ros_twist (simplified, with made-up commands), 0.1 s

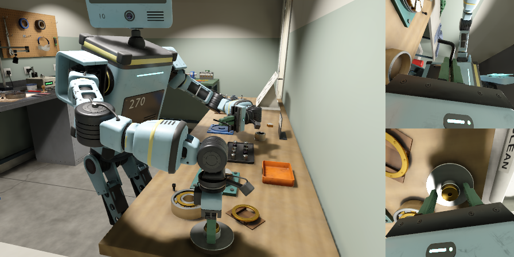R 606 -352 30, 1 1 -100, 40 -92 0, 63. L 418 118 173, -36 -93 0, 1 0 100, 6. Base. Camera 851 -875 478, -48 83 -30, 86 50 0

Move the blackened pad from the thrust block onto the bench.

right_twist: {linear: {x: -0.015, y: 0.030, z: 0.122}, angular: {x: 0.12, y: -0.04, z: 0.09}}
right_gripper: {position: 0.063}
left_twist: {linear: {x: 0.000, y: 0.000, z: 0.000}, angular: {x: 0.00, y: 0.00, z: 0.00}}
left_gripper: {position: 0.000}
cmd_vel: {linear: {x: 0.000, y: 0.000}, angular: {z: 0.00}}
